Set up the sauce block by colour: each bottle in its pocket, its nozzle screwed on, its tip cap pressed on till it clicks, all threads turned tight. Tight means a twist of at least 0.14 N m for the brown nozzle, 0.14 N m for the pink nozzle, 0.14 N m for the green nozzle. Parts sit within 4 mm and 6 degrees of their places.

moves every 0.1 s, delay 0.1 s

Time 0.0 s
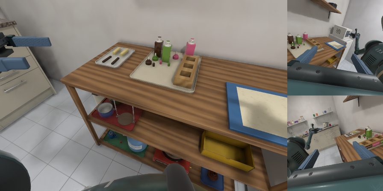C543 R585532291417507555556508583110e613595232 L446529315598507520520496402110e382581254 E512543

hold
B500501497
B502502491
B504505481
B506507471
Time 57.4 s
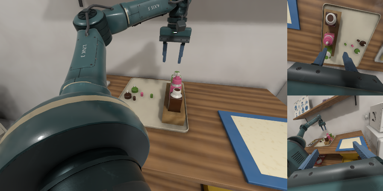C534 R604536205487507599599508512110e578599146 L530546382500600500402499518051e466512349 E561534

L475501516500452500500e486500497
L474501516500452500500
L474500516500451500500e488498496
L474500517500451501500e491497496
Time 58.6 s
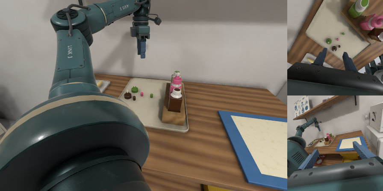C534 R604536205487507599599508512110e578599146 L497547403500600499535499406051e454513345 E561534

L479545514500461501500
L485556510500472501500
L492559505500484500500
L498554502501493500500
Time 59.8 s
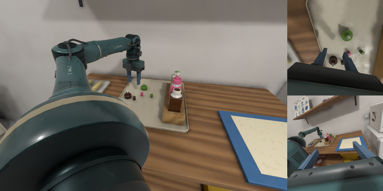C534 R604536205487507599599508512110e578599146 L488586409500600500583500444051e444533348 E561534

hold
L506496503e506501503
L511493506e513493505
L516490509e521479505
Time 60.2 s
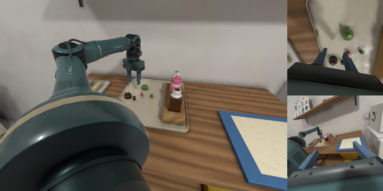C534 R604536205487507599599508512110e578599146 L489585409500600500583500444051e445533348 E561534

L522486511e531467505
L526488511
L523500510
L516511507
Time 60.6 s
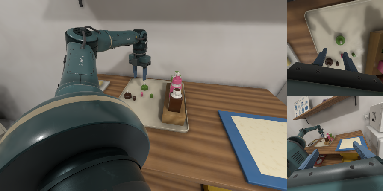C534 R604536205487507599599508512110e578599146 L497581413500600500583500444051e457522350 E561534

L508513504
L502510502
L500506500
L499504500
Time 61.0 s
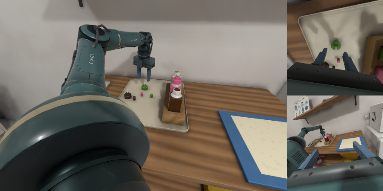C534 R604536205487507599599508512110e578599146 L502585415500600500583500444051e463522352 E561534

hold
hold
L500500500
hold
L501502500
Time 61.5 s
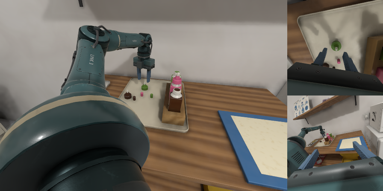C534 R604536205487507599599508512110e578599146 L502586415500600500583500444051e463522352 E561534

L502508500
L502516501
L502524501
L502528501
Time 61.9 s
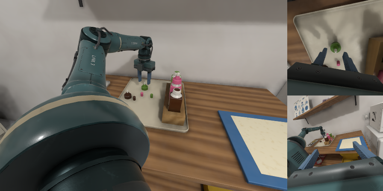C534 R604536205487507599599508512110e578599146 L503590415500600500583500444051e463523352 E561534

L501524500
L500517500
L500508500
hold
